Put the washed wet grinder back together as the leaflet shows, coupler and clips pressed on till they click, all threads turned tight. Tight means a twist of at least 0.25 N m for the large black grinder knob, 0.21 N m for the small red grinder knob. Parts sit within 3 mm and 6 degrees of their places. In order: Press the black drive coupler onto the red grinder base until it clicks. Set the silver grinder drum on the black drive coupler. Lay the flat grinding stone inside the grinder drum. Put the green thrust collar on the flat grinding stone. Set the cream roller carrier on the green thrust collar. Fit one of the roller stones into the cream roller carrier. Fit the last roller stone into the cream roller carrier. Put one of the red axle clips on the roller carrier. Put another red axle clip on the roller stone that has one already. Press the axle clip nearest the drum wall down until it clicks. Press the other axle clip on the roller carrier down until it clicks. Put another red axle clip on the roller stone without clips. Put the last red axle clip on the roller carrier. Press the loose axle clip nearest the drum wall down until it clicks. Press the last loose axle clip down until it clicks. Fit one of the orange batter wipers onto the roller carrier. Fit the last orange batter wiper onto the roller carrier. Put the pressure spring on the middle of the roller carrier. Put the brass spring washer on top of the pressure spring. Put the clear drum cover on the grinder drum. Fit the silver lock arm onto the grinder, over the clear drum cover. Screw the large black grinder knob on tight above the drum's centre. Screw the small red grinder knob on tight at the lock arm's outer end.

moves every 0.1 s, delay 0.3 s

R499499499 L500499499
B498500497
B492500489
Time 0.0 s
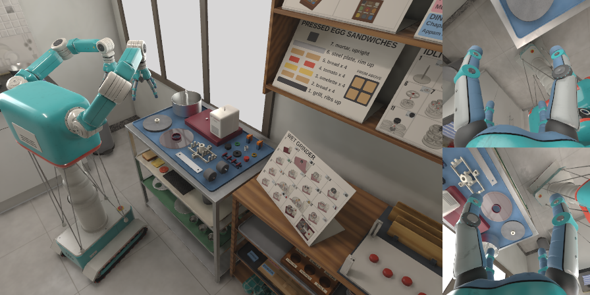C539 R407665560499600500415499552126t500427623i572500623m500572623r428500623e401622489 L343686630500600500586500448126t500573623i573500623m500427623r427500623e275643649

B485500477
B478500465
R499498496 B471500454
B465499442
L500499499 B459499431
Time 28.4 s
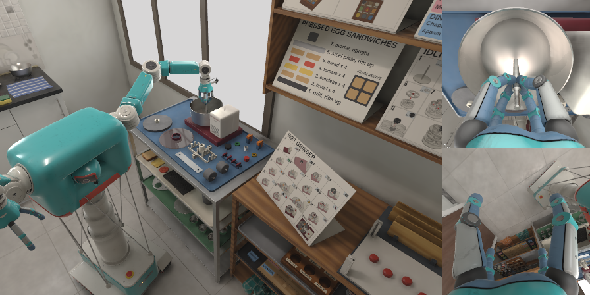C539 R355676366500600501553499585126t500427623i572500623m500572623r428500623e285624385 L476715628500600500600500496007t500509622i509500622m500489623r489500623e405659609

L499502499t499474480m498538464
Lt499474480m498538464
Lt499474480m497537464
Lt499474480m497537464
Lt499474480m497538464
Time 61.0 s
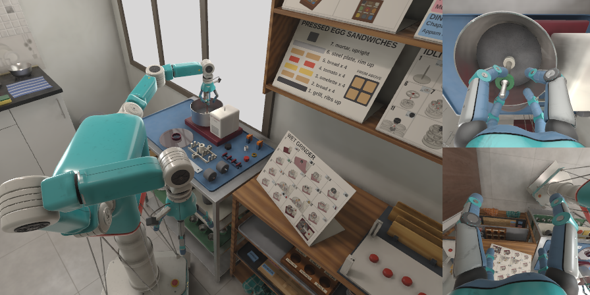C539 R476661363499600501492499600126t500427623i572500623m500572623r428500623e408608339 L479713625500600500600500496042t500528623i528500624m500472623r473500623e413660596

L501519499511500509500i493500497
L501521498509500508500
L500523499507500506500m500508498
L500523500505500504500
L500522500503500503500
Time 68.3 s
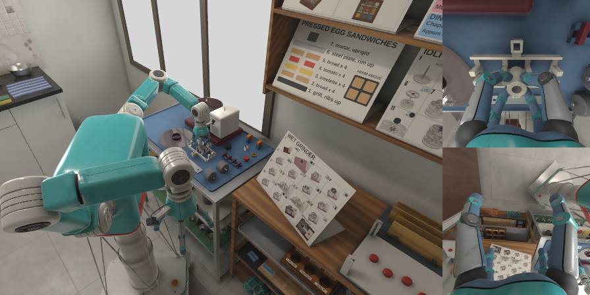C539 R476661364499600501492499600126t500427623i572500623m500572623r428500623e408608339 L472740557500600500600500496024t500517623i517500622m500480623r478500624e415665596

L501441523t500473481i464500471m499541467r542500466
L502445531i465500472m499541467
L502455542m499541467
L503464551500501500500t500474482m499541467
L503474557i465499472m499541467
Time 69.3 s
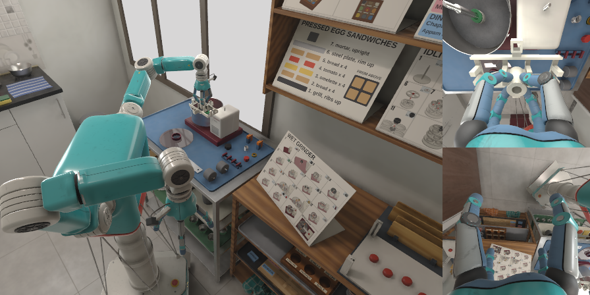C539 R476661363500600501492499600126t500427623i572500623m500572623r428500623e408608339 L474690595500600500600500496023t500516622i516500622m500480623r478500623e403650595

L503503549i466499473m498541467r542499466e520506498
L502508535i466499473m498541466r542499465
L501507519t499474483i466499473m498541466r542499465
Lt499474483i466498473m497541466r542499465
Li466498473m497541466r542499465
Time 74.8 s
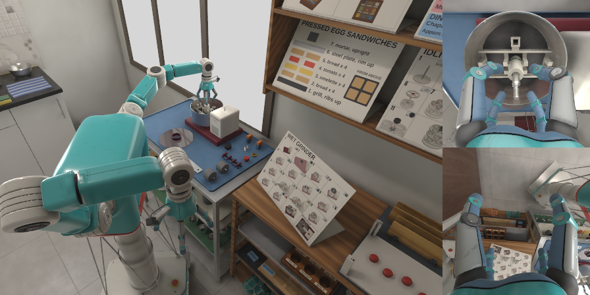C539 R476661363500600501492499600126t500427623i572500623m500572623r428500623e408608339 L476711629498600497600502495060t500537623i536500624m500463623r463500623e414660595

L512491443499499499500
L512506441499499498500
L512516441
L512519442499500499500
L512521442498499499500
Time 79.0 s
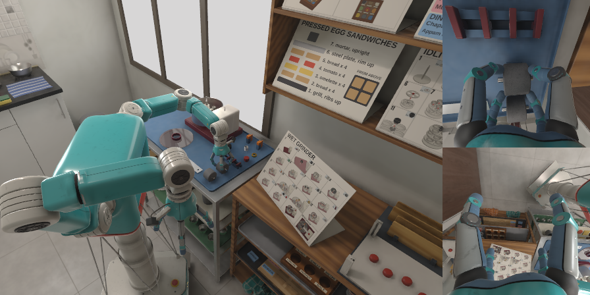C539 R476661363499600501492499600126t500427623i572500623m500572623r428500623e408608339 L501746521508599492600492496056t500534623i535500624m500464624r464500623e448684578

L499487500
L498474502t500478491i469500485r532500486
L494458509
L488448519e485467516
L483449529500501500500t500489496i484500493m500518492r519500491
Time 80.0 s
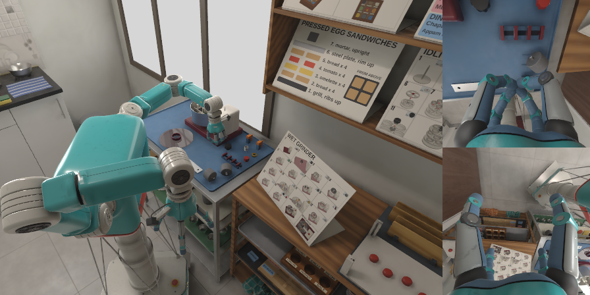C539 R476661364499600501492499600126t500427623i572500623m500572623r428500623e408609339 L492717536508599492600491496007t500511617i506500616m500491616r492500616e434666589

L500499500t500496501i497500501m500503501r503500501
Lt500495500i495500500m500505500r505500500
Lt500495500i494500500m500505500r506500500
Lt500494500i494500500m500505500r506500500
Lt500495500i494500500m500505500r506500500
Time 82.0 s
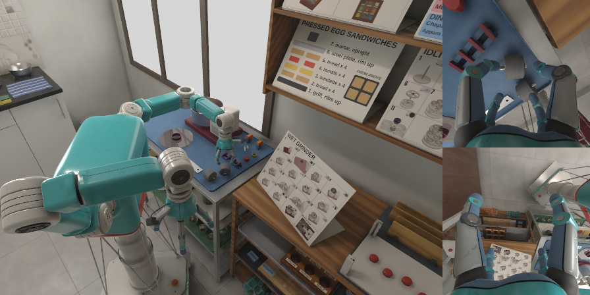C539 R476661363500600501492499600126t500427623i572500623m500572623r428500623e408609339 L504734517500599489573492432073t500543623i543500623m500457623r457500623e453679574

L499500500
L499507499500497500500
L499517499500495500500
L500522500500496500500
L500522500
L499517500
L499512500
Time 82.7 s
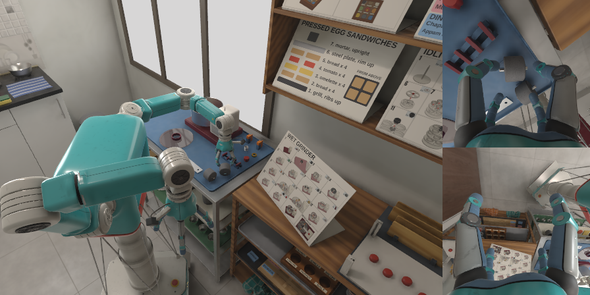C539 R476661363499600501492499600126t500427623i572500623m500572623r428500623e408609339 L504739516501599489576492435073t500543623i543500623m500457623r457500623e453682574

L500505500
L500501500
hold
hold
Lt500495500i495500500m500505500r505500500
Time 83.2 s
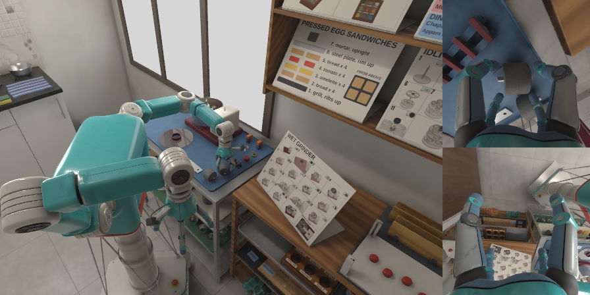C539 R476661363499600501492499600126t500427623i572500623m500572623r428500623e408609339 L504746517501599489576492436073t500543623i543500623m500457623r457500623e453685573

hold
Lt500495500i495500500m500505500r505500500
Lt500495500i495500500m500505500r505500500
Lt500495500i495500500m500505500r505500500
Lt500495500i494500500m500505500r506500500
Lt500499500i494500500m500502500r506500500
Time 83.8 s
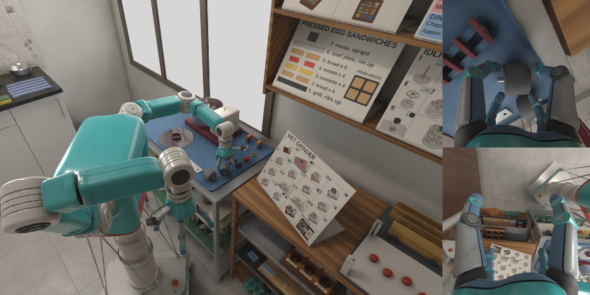C539 R476661363499600501492499600126t500427623i572500623m500572623r428500623e408609339 L504746517501599489576492436063t500538623i539500623m500461623r462500623e453685573

L499499500i497500500m500500499r500500499
Lt500491498i488500497m500513497r513500497
Lt500481494i476500491m500525492r525500491
Lt500475490i467500484m500534486r535500484
hold
L499494500i469500485
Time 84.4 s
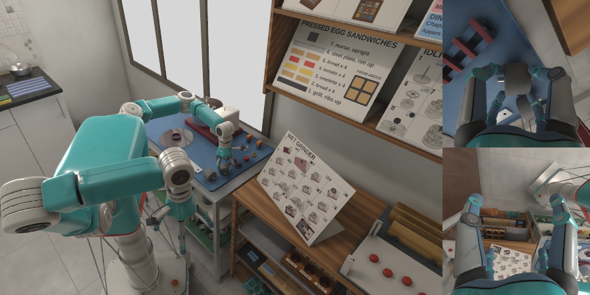C539 R476661363499600501492499600126t500427623i572500623m500572623r428500623e408609339 L504746517501599489576492436055t500534623i533500623m500466623r466500623e453685573

L498483501500499500500i472500487
L494471507500497500500t500482493i484500493r535500483
L487459520500494500500t500495499i481500491m500506498r522500489
L481453531500492500500t500493499i486500494m500505500r512500496
L480460532500492501500t500493499i487500495m500506500
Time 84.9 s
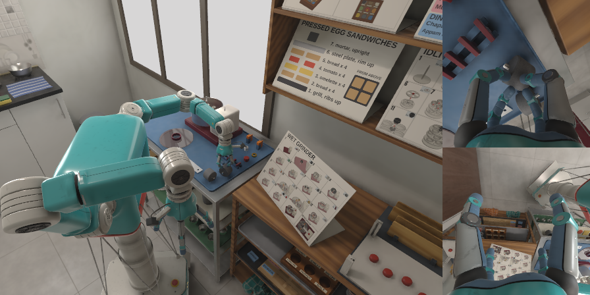C539 R476661363499600501492499600126t500427623i572500623m500572623r428500623e408609339 L503740518501599489577492437004t500512615i511500615m500495611r491500614e452682575

L488479518t500509508i510500509m500488510r489500510
Lt500509508i509500509m500490509r491500509
Lt500506505i506500506m500493506r494500506
L500499500t500498501i500500502m500500502r501500502
Lt500496500i496500500m500503501r504500500
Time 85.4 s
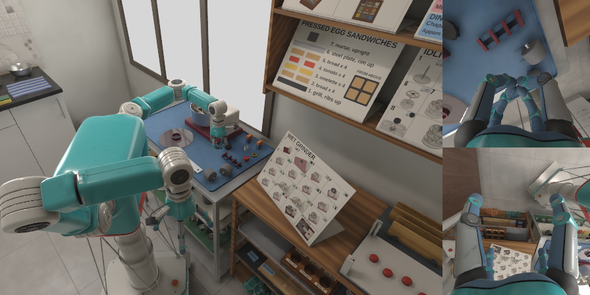C539 R476661364500600501492499600126t500427623i572500623m500572623r428500623e408609339 L497725529502599489583492445010t500513620i510500619m500490619r490500619e442673584

L499498500t500496500i495500500m500504500r505500500
Lt500496500i495500500m500504500r505500500
Lt500496500i495500500m500505500r505500500
Lt500496500i495500500m500504500r505500500
Lt500496500i495500500m500505500r506500500
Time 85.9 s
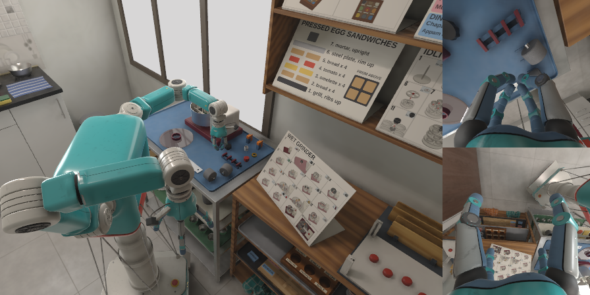C539 R476661363499600501492499600126t500427623i572500623m500572623r428500623e408609339 L497725529502599489583492445011t500513623i511500623m500488623r489500623e442673584

L500500498500503500500t500505501i507500500m500495500r494500500
L505501492500513500500t500514500i516500499m500486499r484500499
L510505485500525500500t500521500i524500499m500478499r476500499
L517514476500536500500t500525500i528500500m500473500r472500500
L520521472499541499500t500522499i524500500m500476500r475500500
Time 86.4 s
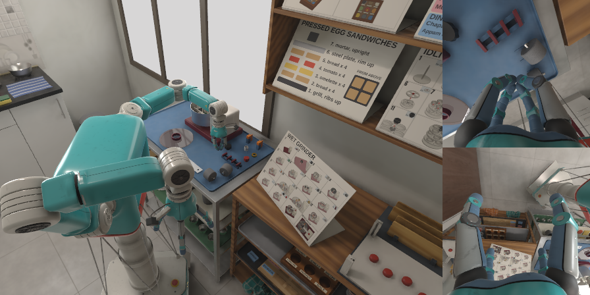C539 R476661364500600501492499600126t500427623i572500623m500572623r428500623e408609339 L498725528501599489578492438014t500515624i512500623m500487623r488500623e444673582

L516520476499536499500
L510515484499526500500
L504507493499514500500t500502500
hold
hold
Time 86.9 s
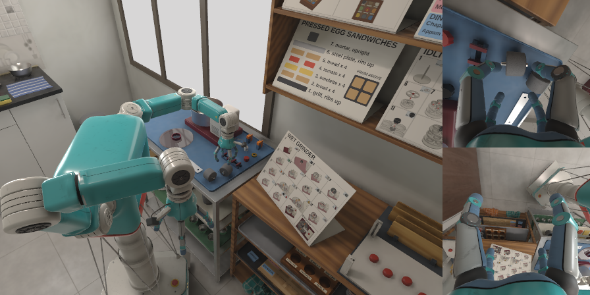C539 R476661363499600501492499600126t500427623i572500623m500572623r428500623e408609339 L505734516494599489531491405071t500543623i541500623m500458623r458500623e455680572

hold
L499509500500499499500
L499519501
L499524500
L500522500
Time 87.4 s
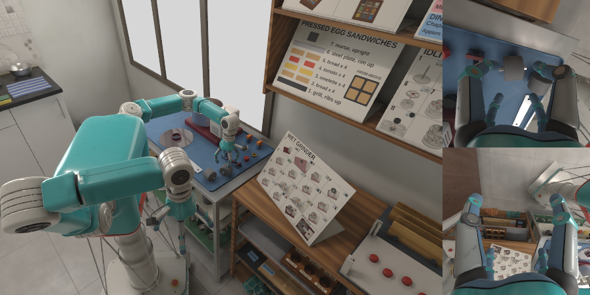C539 R476661363499600501492499600126t500427623i572500623m500572623r428500623e408609339 L506737516493599489524491403074t500544623i543500623m500456623r456500623e456682570

L500517500
L499511500
L499505500
hold
hold
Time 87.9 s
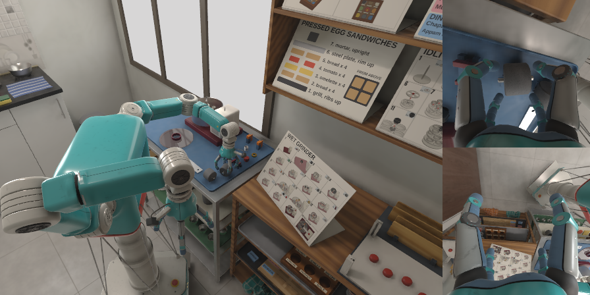C539 R476661363499600501492499600126t500427623i572500623m500572623r428500623e408609339 L506748516494599489525491404074t500544623i543500623m500456623r456500623e456687569

hold
Lt500492500i492500500m500508500r508500500
Lt500497500i496500500m500504500r504500500
Lt500490498i485500497m500515497r515500497
Lt500495500i495500500m500505500r505500500
Li496500500m500504500r499500500
Lt500495499i491500498m500509498r510500498
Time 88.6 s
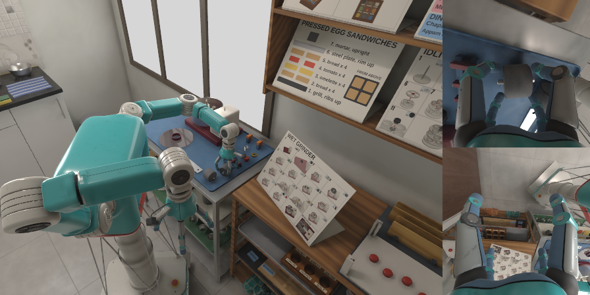C539 R476661363499600501492499600126t500427623i572500623m500572623r428500623e408609339 L506748516494599489525491404065t500539623i539500623m500461623r460500623e456687569

Lt500486496i478500493m500522493r524500493
Lt500477491i468500486m500533486r535500485
Lt500478492m500531487r533500486
L499499500500499500500i470500487r533500486
hold
L499499500500500500500
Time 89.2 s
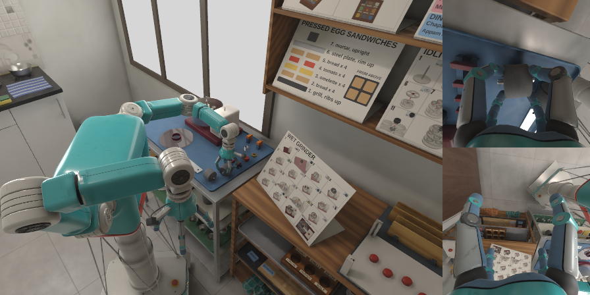C539 R476661363499600501492499600126t500427623i572500623m500572623r428500623e408609339 L506748516494599489525491404054t500535622i533500622m500467622r465500623e456687569

hold
L499497500
L499495500
L500491500
L500487499
L499488499
L499491500
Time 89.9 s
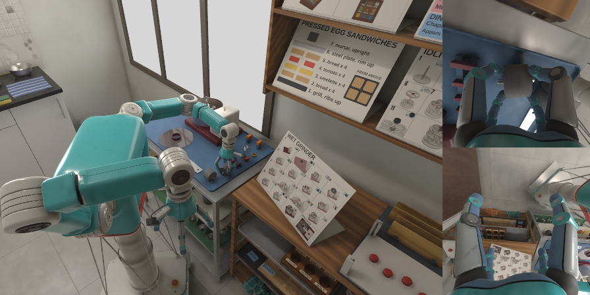C539 R476661364499600501492499600126t500427623i572500623m500572623r428500623e408609339 L506748516494599489525491404054t500535622i533500622m500467622r465500623e456687570

hold
L500497500
hold
L499489502500499500500
L498474505500498500500
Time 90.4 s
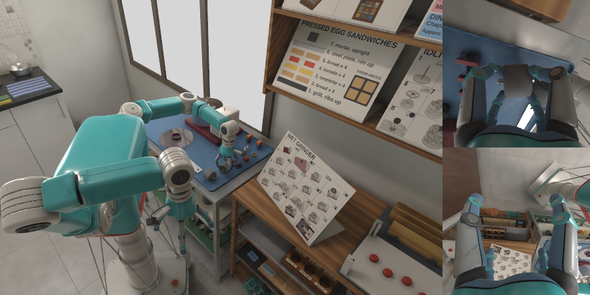C539 R476661363499600501492499600126t500427623i572500623m500572623r428500623e408609339 L506744516494599489525491404054t500535622i533500622m500467622r465500623e456685570

L495459513500495500500m499530487
L491451523501491500500m499530487
L489450534501487500500m499530487
L487454540501485500500m498530487
L485458544501483500500m498530487
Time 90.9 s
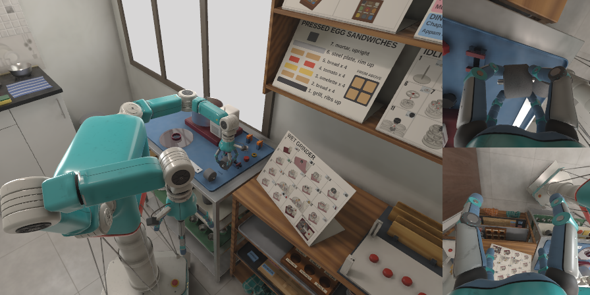C539 R476661363499600501492499600126t500427623i572500623m500572623r428500623e408609339 L505732520494599489530491405054t500535622i533500622m500467622r465500623e452677575

L484462547501482500500m498530487
L484465550500481500500m498530487
L484468552500480500500m498530487
L486471553500480500500m498530487
L486475555500480500500m498530487
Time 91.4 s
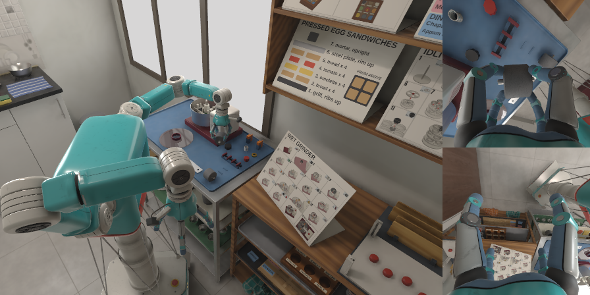C539 R476661363499600501492499600126t500427623i572500623m500572623r428500623e408609339 L498712540498599489555492417054t500535622i533500622m500467622r465500623e440667585

L487479557500479500500m498530487
L488484559500479500500m498530487
L490489559500480500500m498530487
L491494560500480500500m498530487
L492501560500480500500m498530487
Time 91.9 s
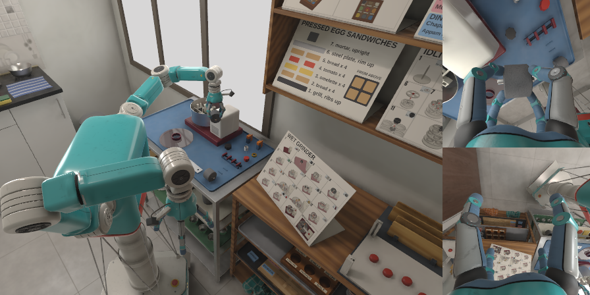C539 R476661363499600501492499600126t500427623i572500623m500572623r428500623e408609339 L491698569502599489582492443054t500535622i533500622m500467622r465500623e421658593

L493507560500481499500m498530487
L494516556499483499500m498530487e496502501
L494527551499484500500m497530487
L495533539500487500500m497530487
L497534522500493500500m497530487
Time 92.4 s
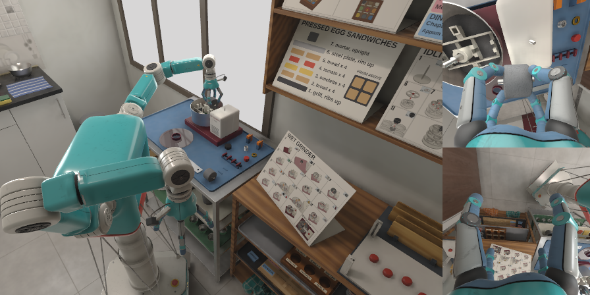C539 R476661364499600501492499600126t500427623i572500623m500572623r428500623e408609339 L486699605507599490598491480054t500535622i533500622m500467622r465500623e412656595

L499524508m497530487
L499510501501499500500m497530487
Lm497530487
Lm497530487
Lm497530487
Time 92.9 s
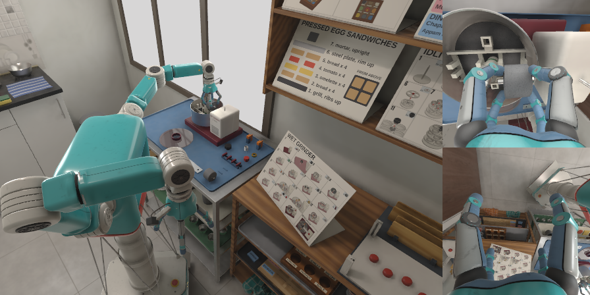C539 R476661364499600501492499600126t500427623i572500623m500572623r428500623e408609339 L484714619509599490600491496054t500535622i533500622m500467622r465500623e413661596

L500499500m497530487
L500502500499501499500m497530487
L500506500m497530487
L500509500m497530487
L499516500m497530487
L500524500m497530487
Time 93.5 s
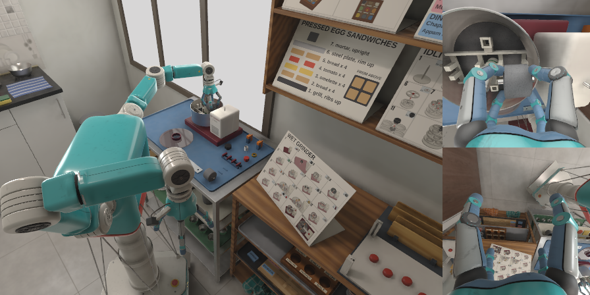C539 R476661363499600501492499600126t500427623i572500623m500572623r428500623e408609339 L484716619509599490599491496054t500535622i533500622m500467622r465500623e413661596

L499526499m496530487
L499520500m496530487
L499512500m496530487
L498506500m496530487
Lm496530487
